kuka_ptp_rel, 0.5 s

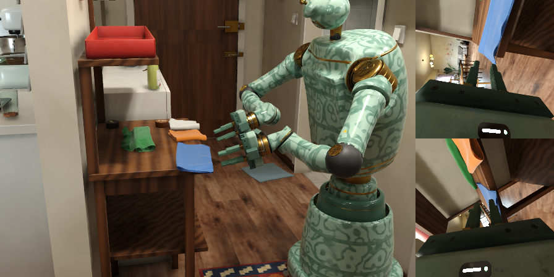R joints 63 38 -91 131 12 -110 -135, 512 -111 820, 94 5 -33, -33 18 -93, 20. L joints 61 43 -86 126 1 -88 25, 546 121 815, 95 -14 -29, -29 3 -96, 25. Torso joints 199. Base. Camera 848 1419 1324, -18 -93 -31, -98 19 0

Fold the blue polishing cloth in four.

R: PTP_REL {A1 -3.63, A2 2.34, A3 1.70, A4 1.95, A5 -4.00, A6 0.01, A7 10.42}
R: GRIP(22.9)
L: PTP_REL {A1 -2.50, A2 -0.55, A3 -1.23, A4 -1.40, A5 -7.05, A6 -0.94, A7 3.07}
L: GRIP(34.9)
